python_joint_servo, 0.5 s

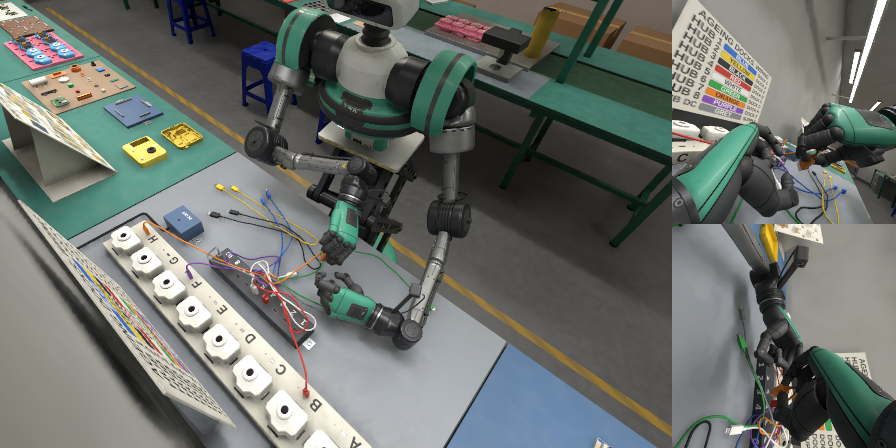R joints 50 -1 -77 103 -10 -92 21, 434 144 114, 54 -36 -76, 67 73 13, 0, tips 17 34 107, 19 53 110, 6 45 62, -10 42 56, -22 42 51. L joints 24 24 -3 65 121 -93 -37, 453 168 96, -44 -88 -21, -72 48 -50, 15, tips 17 -26 106, 17 -68 108, 6 -43 74, -10 -40 66, -21 -39 59. Torso joints 274. Base. Camera 860 415 796, -58 -34 -74, -56 83 6
right.servo_j([0.880, -0.010, -1.343, 1.795, -0.178, -1.599, 0.359])
right.gripper.move(0.000)
right.move_thumb(0.017, 0.034, 0.107)
right.move_index(0.019, 0.053, 0.110)
right.move_middle(0.006, 0.045, 0.062)
right.move_ring(-0.010, 0.042, 0.056)
right.move_little(-0.022, 0.042, 0.051)
left.servo_j([0.416, 0.414, -0.059, 1.143, 2.116, -1.615, -0.642])
left.gripper.move(0.015)
left.move_thumb(0.017, -0.026, 0.106)
left.move_index(0.017, -0.068, 0.108)
left.move_middle(0.006, -0.043, 0.074)
left.move_ring(-0.010, -0.040, 0.066)
left.move_little(-0.021, -0.039, 0.059)
torso.move(0.274)
base.move(0.000, 0.000, 0.000)

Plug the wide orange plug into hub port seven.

right.servo_j([0.856, -0.003, -1.388, 1.856, -0.209, -1.655, 0.387])
right.gripper.move(0.001)
right.move_thumb(0.020, 0.056, 0.092)
right.move_index(0.024, 0.031, 0.091)
right.move_ring(-0.011, 0.042, 0.057)
right.move_little(-0.021, 0.041, 0.051)
left.servo_j([0.358, 0.463, -0.010, 1.202, 2.151, -1.647, -0.616])
left.move_middle(0.006, -0.043, 0.075)
left.move_ring(-0.010, -0.041, 0.065)
